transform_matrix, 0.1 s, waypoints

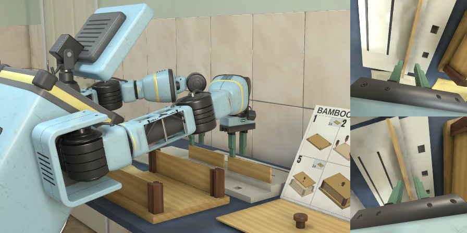R 679 -77 107, -1 0 -100, -100 -1 1, 31. L 679 140 106, -1 0 -100, -100 -1 1, 31. Base. Camera -382 -1287 503, 55 81 -17, 82 -57 -2
right matrix: 0.009 -1.000 -0.012 0.679 -1.000 -0.009 -0.004 -0.077 0.004 0.012 -1.000 0.107; gripper: 0.031
left matrix: 0.011 -1.000 -0.008 0.679 -1.000 -0.010 -0.002 0.140 0.002 0.008 -1.000 0.106; gripper: 0.031
base: 0.000 0.000 0.000

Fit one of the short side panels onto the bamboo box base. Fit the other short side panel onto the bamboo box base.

right matrix: 0.012 -1.000 -0.004 0.689 -1.000 -0.012 -0.007 -0.076 0.007 0.004 -1.000 0.065
left matrix: 0.015 -1.000 -0.001 0.687 -1.000 -0.015 -0.010 0.140 0.010 0.001 -1.000 0.064
base: 0.001 0.000 0.000
